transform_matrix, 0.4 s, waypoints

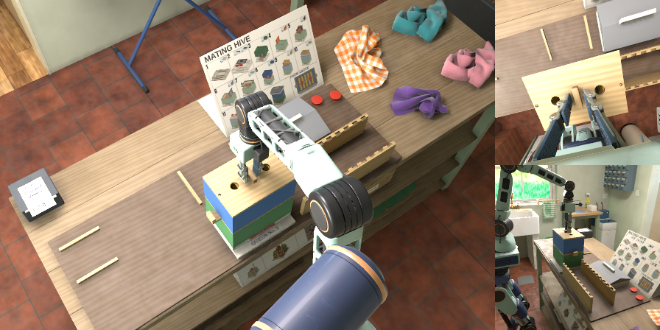R 435 -70 1142, 0 0 -100, 0 -100 0, 28. Base. Camera -151 374 2403, 41 -31 -86, -57 -82 2
matrix: 1.000 0.003 -0.001 0.435 0.003 -1.000 0.003 -0.070 -0.001 -0.003 -1.000 1.142; gripper: 0.028
base: 0.000 0.000 0.000

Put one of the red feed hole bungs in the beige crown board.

matrix: 1.000 0.002 -0.001 0.434 0.002 -1.000 0.005 -0.070 -0.001 -0.005 -1.000 1.187
